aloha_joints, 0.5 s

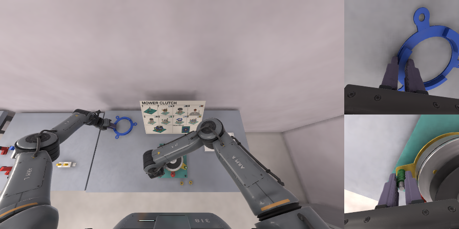R joints 63 -12 -121 93 -66 -28 -22, 190 80 77, 0 0 -100, 61 -79 0, 17. L joints 59 43 -113 41 -36 30 -69, 487 469 19, 5 -28 -96, 16 -95 28, 18. Torso joints 642. Base. Head 0 67. Camera 218 0 901, 39 0 -92, 0 -100 0
[1.038, 0.757, -1.977, 0.723, -0.633, 0.521, -1.200, 0.19, 1.093, -0.203, -2.114, 1.621, -1.154, -0.485, -0.375, 0.18, 0.642, 0.000, 0.000, 0.000, -0.001, 1.169]

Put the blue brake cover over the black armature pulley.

[1.082, 0.815, -1.965, 0.815, -0.668, 0.499, -1.205, 0.00, 1.091, -0.204, -2.115, 1.621, -1.155, -0.486, -0.374, 0.00, 0.642, 0.000, 0.000, 0.000, -0.002, 1.169]
